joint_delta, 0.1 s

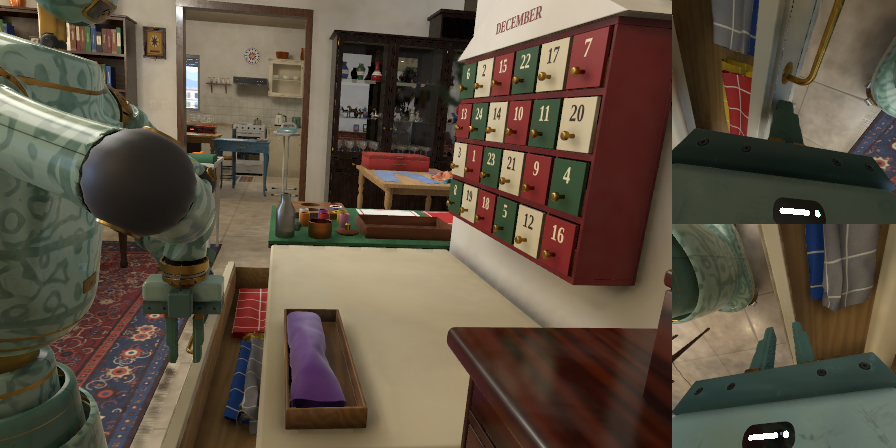R joints 96 39 -114 133 90 -87 34, 362 -145 752, 0 0 -100, 100 1 0, 24. L joints 62 46 -112 135 35 -104 48, 350 167 676, 49 -2 -87, -87 0 -49, 0. Torso joints 224. Base. Camera 492 -848 1118, 13 97 -21, 99 -12 6

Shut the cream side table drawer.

R500500500500500500499500 L494495502476443503501500 B500500500
